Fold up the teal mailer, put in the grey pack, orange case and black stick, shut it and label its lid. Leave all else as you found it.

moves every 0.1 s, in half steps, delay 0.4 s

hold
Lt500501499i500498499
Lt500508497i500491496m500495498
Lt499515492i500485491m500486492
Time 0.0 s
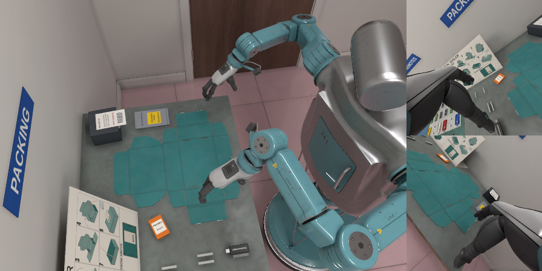C557 R511773480500600500407500463096t515488623i521606624m504606625e591739531 L509727357500600500593500537096t515512623i521394624m504394625e573696307

Lt500520487i500479485m500484489
Lt501516487i500485488m500485489
Lt499509492i500490491m500491492
Lt500504495m500492493
hold
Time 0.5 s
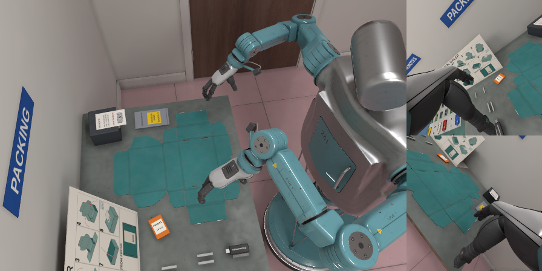C557 R511773480500600500407500463096t515488623i521606624m504606625e591739531 L509727356500600500593500537096t515523618i521384619m504384620e573696307

Li500499499m500497498
Rt500499499i500502499
Rt500492497i500509496m500505498
Rt498485492i500517490m500514492
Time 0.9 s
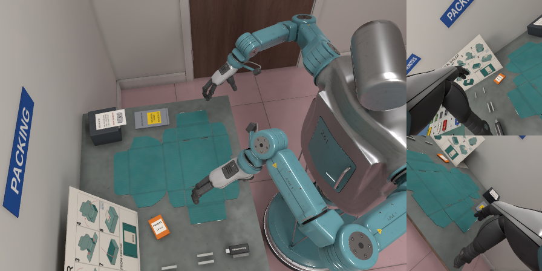C557 R511773480500600500407500463096t515488623i521606624m504606625e591739531 L509727356500600500593500537096t515536607i521371608m504371609e573696307

Rt499481487i500521485m500518487
Rt500484487i500517487m500517486
Rt501490491i500511490m500511491
Ri500505494m500506495
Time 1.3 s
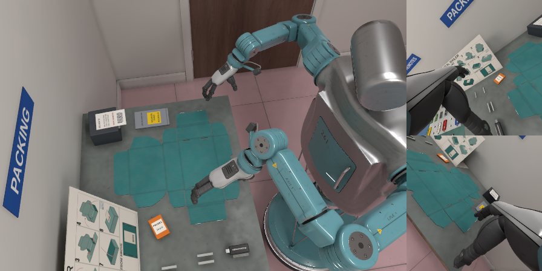C557 R511773480500600500407500463096t515480620i521612621m504612622e591739531 L509727357500600500593500537096t516536606i521370607m504369608e573696307

Rt501498498i500501498
hold
B498495494
B492484480
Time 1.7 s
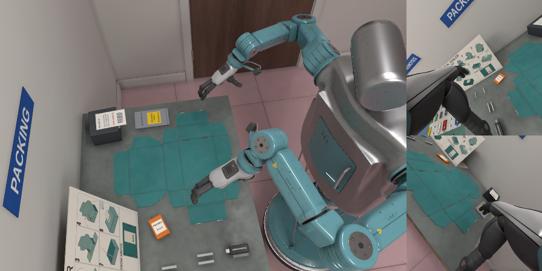C557 R511773480500600500407500463096t515465608i521630608m504629609e591739531 L509727357500600500593500537096t516536606i521370607m504369608e573696307

B484471462
B477461449
B475458445
B478462451
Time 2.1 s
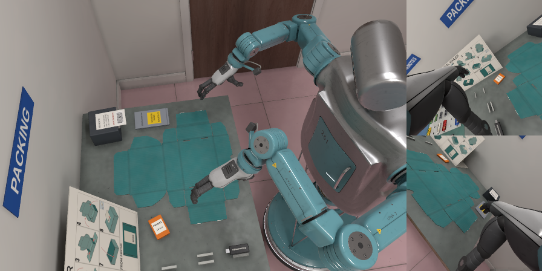C557 R513772485500600500406500466096t515463606i521630607m504630608e594739536 L507727361500600501594500534096t516536606i521370607m504369608e571696312

B485473465
B493487483
hold
hold
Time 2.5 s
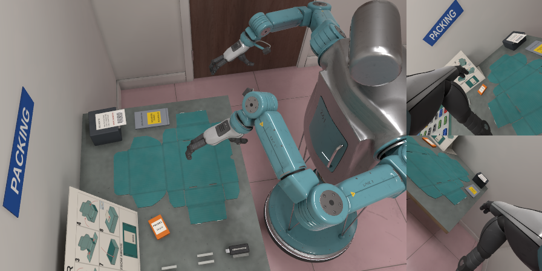C557 R528773519500600499402500479096t515463606i521630607m504630608e618739559 L505727398500600500598500521096t516536606i521370607m504369608e559696342

hold
hold
hold
hold
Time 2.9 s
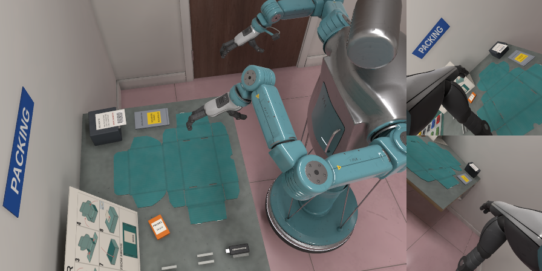C557 R534773529500600500401500484096t515463606i521630607m504630608e622739563 L505727410500600500599500516096t516536606i521370607m504369608e558696347

hold
Re498514495
Re496532486
Re494544481
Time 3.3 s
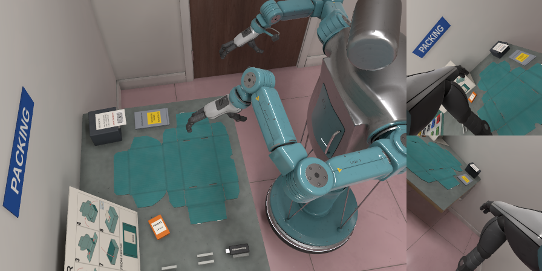C557 R534773529500600500401500484096t515463606i521630607m504630608e622739563 L505727409500600500599500516096t516536606i521370607m504369608e558696347

Re493544478
hold
hold
hold
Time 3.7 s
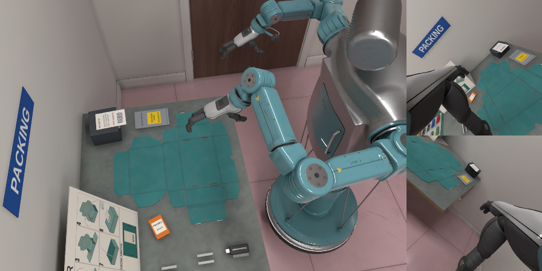C557 R534773529500600500401500484096t515463606i521630607m504630608e622744561 L505727409500600500599500516096t516536606i521370607m504369608e558696347

hold
R474508477498496504500t500503503i500496503m500497503 L489524487500504504500t500497503i500503503m500504503
R447516455498492508500t500503502i500498502m500499501 L476548473501508507500t500498502i500502501m500502501
R434520446498490508500t500510507i500493504m500496502 L469560465502510508500t500490507i500507504m500504502
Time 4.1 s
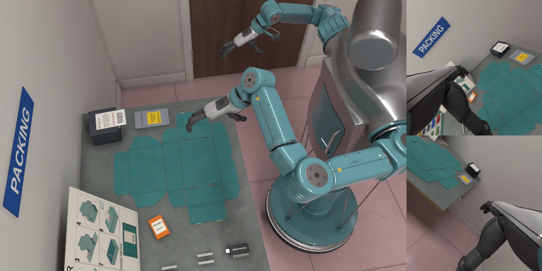C557 R534773529500600500401500484096t515463606i521630607m504630608e621747559 L505727409500600500599500516096t516536606i521370607m504369608e558696347

R435520444495490509500t500503503i500496503m500496503 L471558466502512510500t500497503i500505504m500504504
R436520445495490509500t500507506i500492507m500491508 L473558470500512509500t500493506i500509508m500509508
R436520445497490510500t500508506i500491508m500490509e430492503 L473558470500510509500t500492506i500509508m500511509
R434518446496490512500t500508505i500489508m500488508e431504493 L471560466502510510500t500492505i500511508m500512508
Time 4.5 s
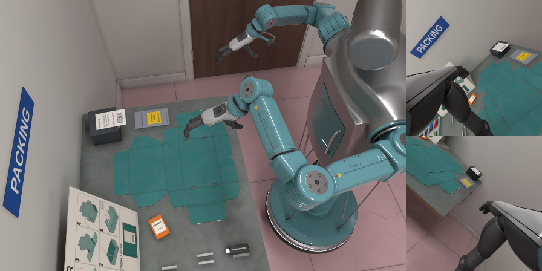C557 R523776520496600498402496478096t516470611i521624611m504627610e612746561 L500737404495600501599505511096t515531611i521375610m504373610e559702342

R435518444496490512500t500506503i500488507m500488507e435522481 L471558466502510510500t500494504i500507504m500512507
R436520445495490509500t500504502i500493504m500489506e440538468 L472558467502510510500t500496503i500507504m500507504
R435520444495490509500t500504503i500493504m500495504 L471558469502510510500t500496502i500508504m500506503
R435520444496490512500t500506504m500496502 L471558469502510510500t500494503i500510504m500505501
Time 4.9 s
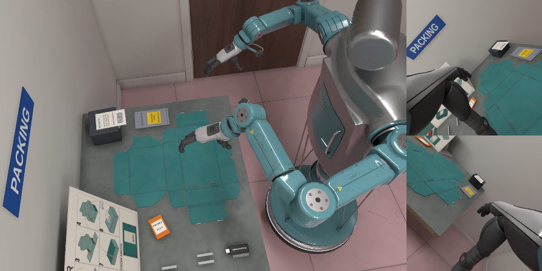C557 R511780510490599496404490472096t516477617i521615619m504617619e597744562 L495747398489599501599511503096t516523617i521385619m504384620e562711335

R435520444496488512500t500507503i500493502m500493500 L472560467500510509500t500492504i500507503m500507501e518530480
R436520445497488510500t500511503i500490501m500489500 L472558467500512509500t500489504i500509501m500510501e516526483
R436518445497490510500t500512502i500491501m500489500 L471558469502512510500t500489503i500508501e517530486
R436518445495490509500m500495500 L471558469502510510500t500491501i500506500m500506500e515532490
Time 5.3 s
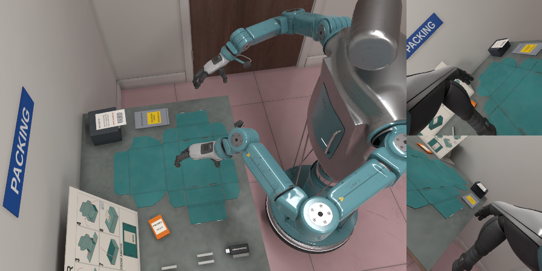C557 R497784498484598492408483466096t515483621i521606624m504607625e585753553 L489760391483598503598518496096t515517620i521395624m504393625e566718330

R436520445495490509500t500508501i500493500m500494500 L472558467502510510500t500492500i500505500m500507500e513530493
R435520447497490510500t499506500i500496500m500495500 L472558467502510510500t500489500i500509500m500510500
R435520447497490510500t500508500i500495500m500493500 L472558467502510510500t500493501i500504500m500503500
R436520445497490510500t500511500i500491500m500490500 L472558467502510510500t500481500i500512500m500507500
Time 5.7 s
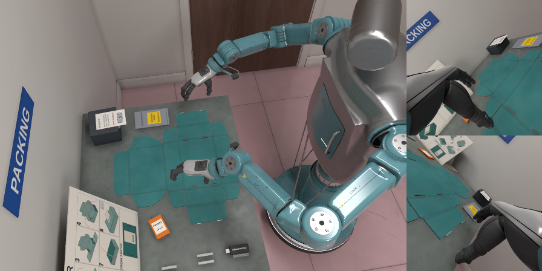C557 R484788486479597488412476459084t516496624i521595626m504595625e574760542 L482772384476597505596524488085t516504625i521405626m504403625e569724327

R436520445497492510500t500512500i500489500m500493500 L471558469502510510500t500498500i500501500m500504500
R437520448495492509500t500511500i500489500m500495500 L471558469499510511500t500496499i500505499m500509500
R441520450495490509500t500508500i500495500m500495500 L473556470500510509500t500499499i500503499m500511500
R454514464498492508500t500503500i500495500m500495500 L478542477501508507500t500492500i500505500m500505500
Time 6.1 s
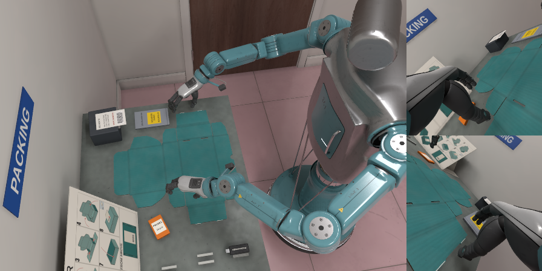C557 R470793474474595484417470453066t515506624i521587626m504587625e564762529 L476785377470595508593531481064t515491625i521414626m504411625e571731327

R473508479t500503500m500495500 L487524486t500496500i500505500m500505500
R489504492t500503500i500497500m500499500 L495510493t500496500i500505500
R497502496499500502500t501514498i500491498m500495499 L499504497499500502500t500494499i500504499m500503499
Rt502522495i500485497m500492498 Lt500483497i500510498m500506498
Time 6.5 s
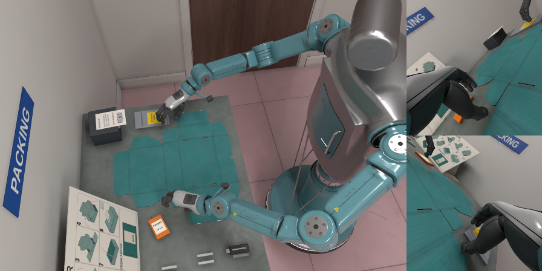C557 R457797463469593480423463448046t515517624i521576626m504579625e555761518 L470796371465593510589537474048t516484625i521420625m504422625e570735331

Rt500497500i500503500m500499500 Lt501476494i500515497m500509498
R499498502t499488502m500502501 L499498502t499505501i500498501m500498501
R499488502e501490498 L499488502e501492503
R500472500t499495500e503472495 L499470502e508482506
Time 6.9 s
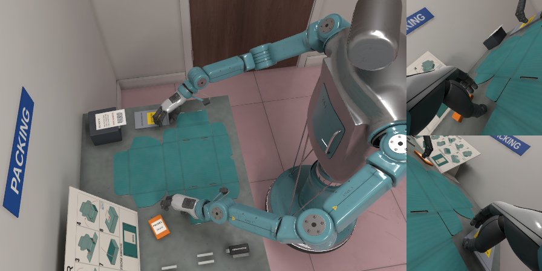C557 R456797462469593480423463448026t516529623i521567624m504573624e554761516 L470797370464593510589538474035t516477624i521427624m504426624e570736331

R501454498t500499500e505458491 L500454500e511474508
R502446501e505454491 L503446499e513470509
R500448500e505454491 L501450498e511470508
R500458500e505456491 L500458500e509470512
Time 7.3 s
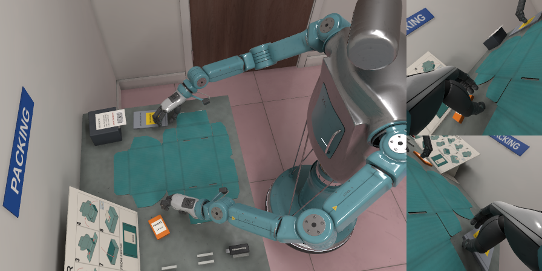C557 R456793462469593479423462449042t515518624i521575625m504575625e554758515 L470793371464593510589538474040t515480624i521425625m504425625e571735332

R500464500e503456490 L500464500e508472515
R500464500e504456488 L500462500e508474515
R500468500e503456486 L499468502e507478520
Re503466486 L500484500e508492523
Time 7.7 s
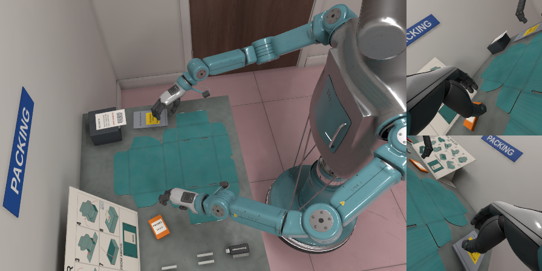C557 R456782462469593479423462449042t515518624i521575625m504575625e555748514 L470782370464593510589538474042t515481625i521425625m504425625e573728334

Le506504514
hold
hold
L498498499
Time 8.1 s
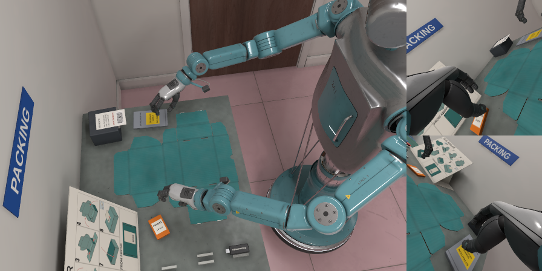C557 R456777463469593479423463449042t515518624i521575625m504575625e555739511 L470777371464593510589538474042t515481625i521425625m504425625e575724338

hold
Le503508504
L499498502e505520507
Le508526511
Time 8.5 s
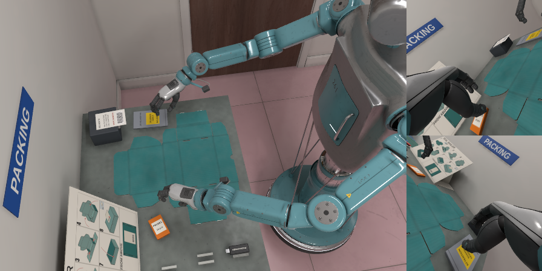C557 R456778462469593479423463449042t515518624i521575625m504575625e556739511 L470777370464593510589538474042t515481625i521425625m504425625e575725338

Le509528514
Le509528516
Le507528520
hold
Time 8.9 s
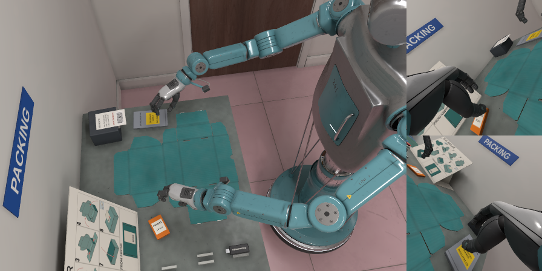C557 R456777462469593480423463449042t515518624i521575625m504575625e556739511 L470777371464593510589538474042t515481625i521425625m504425625e576728340

Le502510508
L500500500500500500500
L500500500
hold
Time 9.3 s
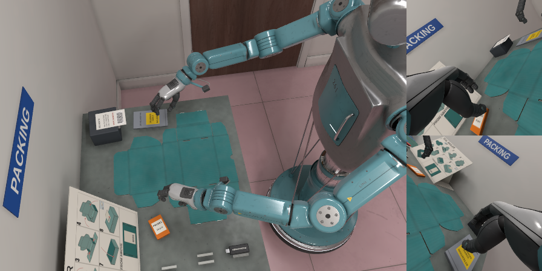C557 R456777463469593480423463449042t515518624i521575625m504575625e556739511 L470777371464593510589538474042t515481625i521425625m504425625e578733343

hold
R500546500 L499548497
R501590498 L499590497
R501596498 L503594499
R504568500500500500500 L504568500500500500500
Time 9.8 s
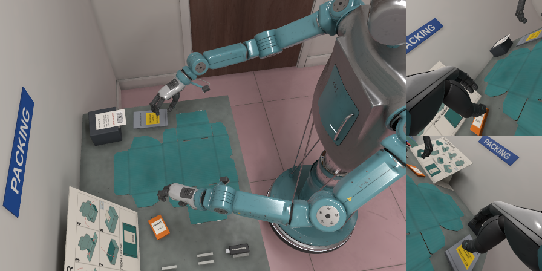C557 R456777462469593479423463449042t515518624i521575625m504575625e556739511 L470777371464593510589538474042t515481625i521425625m504425625e578733343

R520538504 L521542502
R537518506 L538520505
R554506509 L555506507
R566502508 L565502510
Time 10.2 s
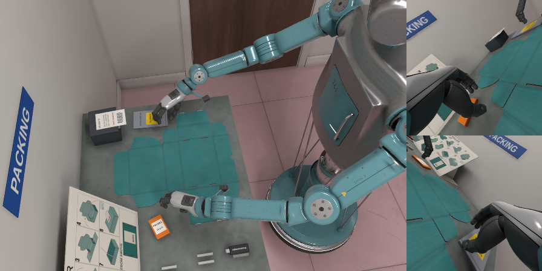C557 R456794462469593479423463449042t515518624i521575625m504575625e555741504 L470794370464593511589537474042t515481625i521425625m504425625e576736351

R572502509 L571502511
R568502509 L568500509t501503500
R551502507 L552500505
R532496504t501498500 L527496505t501503500
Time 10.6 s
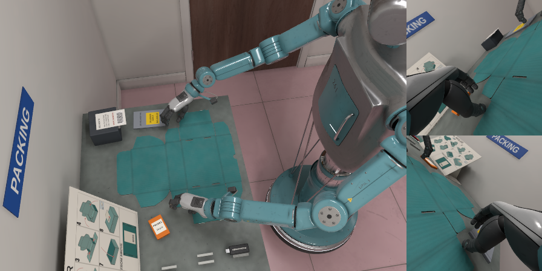C557 R467797464469593480423463449040t515520624i521575625m504575625e565748513 L481797372464593511589538474040t515480624i521425625m504425625e587743344

R523472492496500503500t501497500 L498472517498504495500
R528450481494502506500 L476448537495510493500
R557460469493502512500t500499500 L470456568489518487500t499500500
R590486464491504516500t500501500 L478480592485522481500t500499500
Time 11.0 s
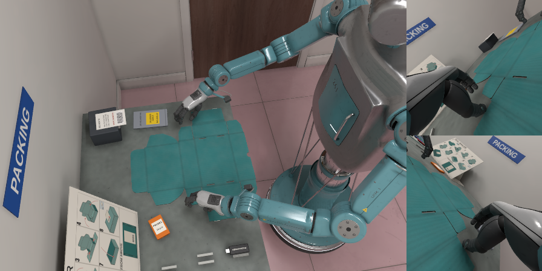C557 R478796465469593480423463449040t515520624i521575625m504575625e575753519 L491796374464593511589537474041t515481624i521425625m504425625e597749341

R607498462488504518500 L480494605485524478500
R609498461488504518500 L481496608485526478500
R608500460490504519500 L481496608485526478500
R608502460491504518500 L481498603486526479500
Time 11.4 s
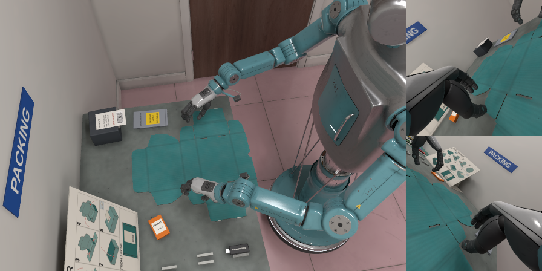C557 R489789460461589476425454452042t516518624i521575625m504575625e588759519 L486789387474596508588527462042t515482624i521425625m504425625e586744346

R609500461489504517500 L486512590488522484500
R607500462489504517500 L490530570490514493500e467460587
R608504460491504518500 L496544537495504504500e488486548
R600514461491502518500 L499548511498498512500e505510512
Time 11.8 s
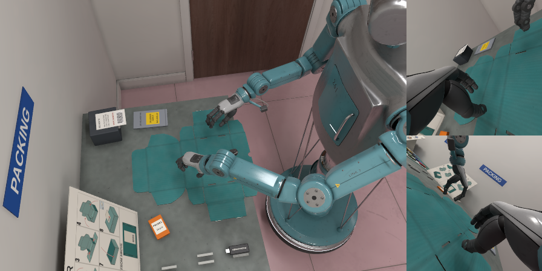C557 R512789452449580470431441459042t516519624i521575625m504575625e615764513 L483789409491600500582508443042t515482624i521425625m504425625e571734364

R571550473493502512500 L503542499500496513500e512518495
R534580487496500507500 L501530498502496510500e508514493
R487568491 L501520498500498504500t500499500e506508497
R452536492498500499500
